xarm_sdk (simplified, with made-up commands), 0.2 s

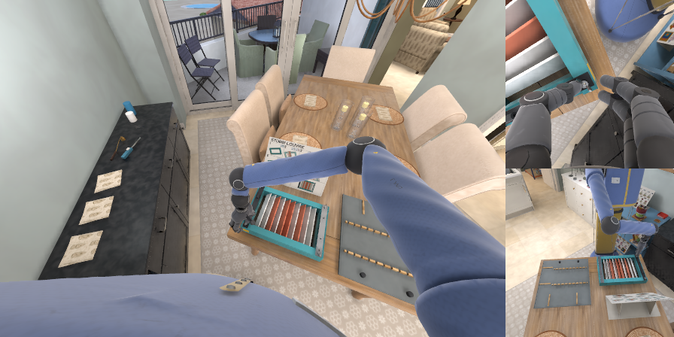R 462 206 90, 1 0 -100, -86 51 -1, 30, tips 0 -26 176, 15 27 178, -15 26 178. Base. Camera 131 26 975, 61 23 -76, 35 -94 0
arm.set_servo_cartesian([462.2, 205.7, 90.3, -179.6, -0.1, -120.8])
arm.set_gripper_position(169)
arm.move_thumb(0.0, -26.1, 176.0)
arm.move_index(15.2, 26.8, 178.0)
arm.move_middle(-15.2, 26.5, 178.2)
base.move(0.0, 0.0, 0.0)

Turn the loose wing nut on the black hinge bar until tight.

arm.set_servo_cartesian([442.0, 193.1, 90.0, -179.6, -0.1, -120.8])
arm.set_gripper_position(182)
arm.move_thumb(0.0, -28.7, 176.5)
arm.move_index(15.2, 26.7, 178.0)
arm.move_middle(-15.2, 26.6, 178.2)
